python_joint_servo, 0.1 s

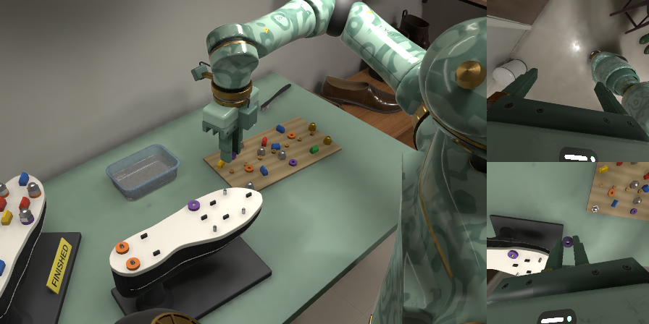R joints 114 52 -93 116 -117 113 46, 451 -225 194, 1 0 -100, -33 -94 0, 20. L joints 126 13 70 109 24 116 14, 202 579 300, 0 0 -100, 0 -100 0, 110. Torso joints 260. Base. Camera 273 466 787, 16 -74 -66, -97 -23 2
right.servo_j([1.990, 0.912, -1.630, 2.031, -2.047, 1.973, 0.809])
right.gripper.move(0.020)
left.servo_j([2.198, 0.220, 1.218, 1.908, 0.413, 2.023, 0.243])
left.gripper.move(0.110)
torso.move(0.260)
base.move(0.000, 0.000, 0.000)

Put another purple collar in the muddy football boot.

right.servo_j([1.997, 0.775, -1.579, 2.012, -2.019, 2.002, 0.919])
right.gripper.move(0.000)
left.servo_j([2.199, 0.221, 1.218, 1.907, 0.412, 2.024, 0.243])
